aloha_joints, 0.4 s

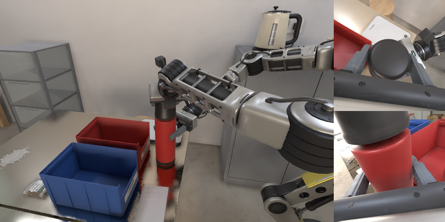R joints 77 29 -114 67 -124 -27 -151, 628 -45 134, 57 81 -17, 82 -57 1, 72. L joints 85 12 -80 54 108 -53 -37, 627 -55 248, 26 -71 -66, -94 -34 0, 72. Torso joints 237. Camera 504 530 523, 18 -87 -46, -98 -20 0
[1.483, 0.213, -1.399, 0.942, 1.888, -0.920, -0.651, 0.65, 1.345, 0.510, -1.995, 1.162, -2.165, -0.472, -2.628, 0.66, 0.237]

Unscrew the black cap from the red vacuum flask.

[1.625, 0.273, -1.689, 1.248, 1.457, -0.663, 0.263, 0.56, 1.339, 0.503, -1.994, 1.151, -2.163, -0.471, -2.627, 0.58, 0.239]
